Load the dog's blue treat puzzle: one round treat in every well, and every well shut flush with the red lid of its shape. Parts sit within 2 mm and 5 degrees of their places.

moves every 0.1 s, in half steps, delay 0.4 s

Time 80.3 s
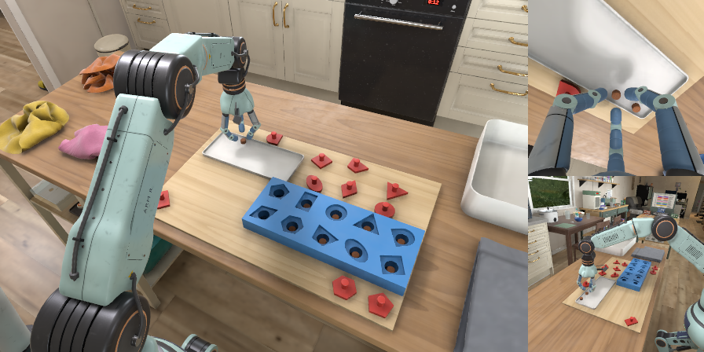C545 R472665459500600501413499550030t500477647i520511646m480511646e454573378

R499500501500578500500
R497500500500578500500
R497500500500574500500
R497500500500570500500
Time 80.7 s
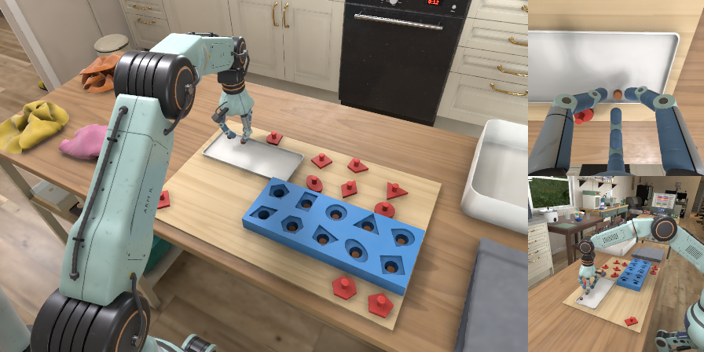C545 R471665459499600501455499590030t500477647i520511646m480511646e454574379

R499500501500560500500
R499500501500550500500
R499500501500538500500
R500500500500526500500
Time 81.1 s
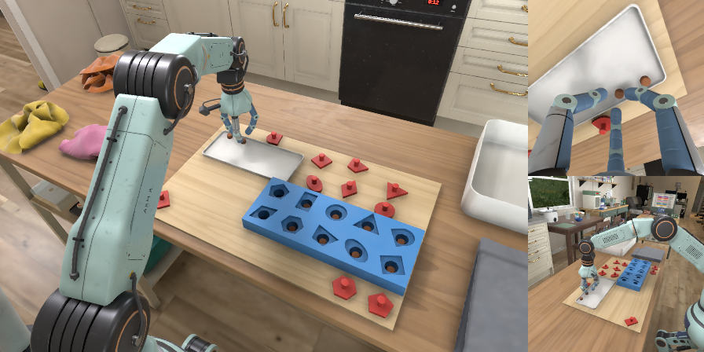C545 R471665459499600501511499599030t500477647i520511646m480511646e454573379

R500500500500514500500
hold
hold
R500518500
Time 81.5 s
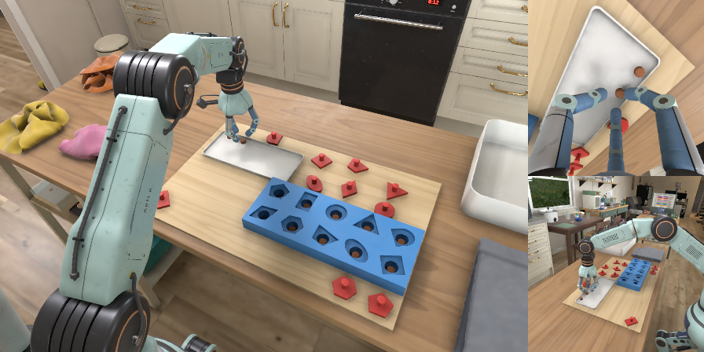C545 R470665460499600501544500590030t500477647i520511646m480511646e453574379

R500532500
R500532500
R500522500
R501512499
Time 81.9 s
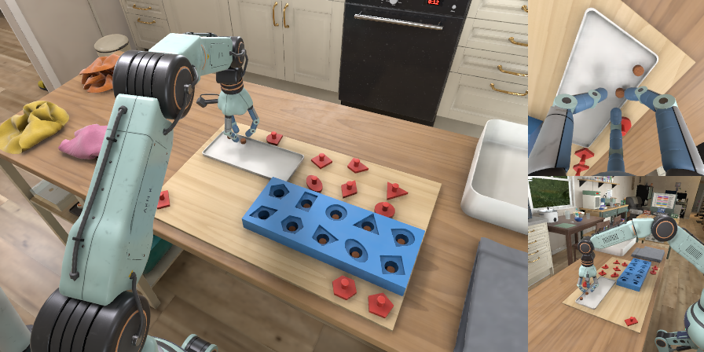C545 R470665460499600501548499588030t500477647i520511646m480511646e453574379

R500504500
hold
hold
R500502500t500505500i496498500m503498500
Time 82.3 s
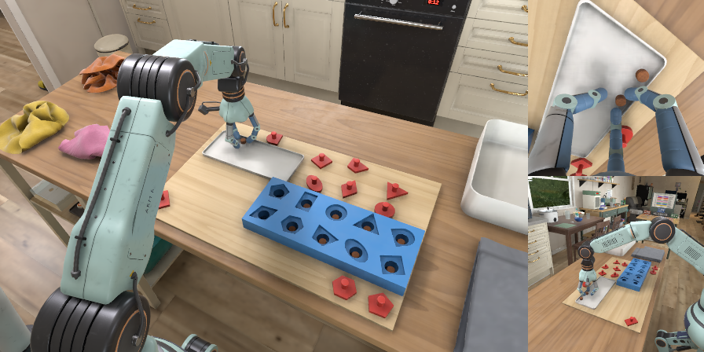C545 R470671460499600501548500588030t500477647i520511646m480511646e454576380

R501504499
Rt500505500i496498500m504498500
R500500500t500504500i496498500m504498500
Rt500501500i499499500m501500500
R500498497t500501500i499499500m501500500
